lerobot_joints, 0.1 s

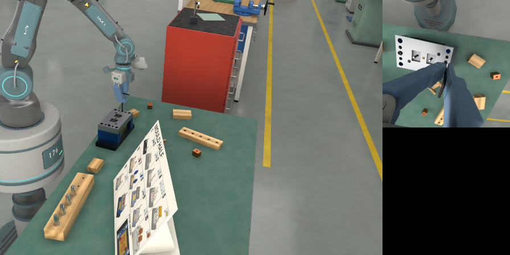R joints -33 14 126 -1 42 40, 373 219 149, -1 -2 -100, 12 99 -2, 4. Torso joints 195. Base. Camera 906 -1093 924, -14 83 -53, 97 23 11
{"j1.pos": -33.0, "j2.pos": 13.6, "j3.pos": 125.6, "j4.pos": -0.7, "j5.pos": 41.6, "j6.pos": 40.4, "grip.pos": 4, "t1.pos": 194.6, "forward.pos": 0.0, "left.pos": 0.0, "turn_left.pos": 0.0}

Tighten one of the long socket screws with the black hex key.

{"j1.pos": -33.1, "j2.pos": 13.5, "j3.pos": 126.0, "j4.pos": -0.7, "j5.pos": 40.9, "j6.pos": 65.4, "grip.pos": 0, "t1.pos": 194.6, "forward.pos": 0.1, "left.pos": 0.1, "turn_left.pos": 0.0}
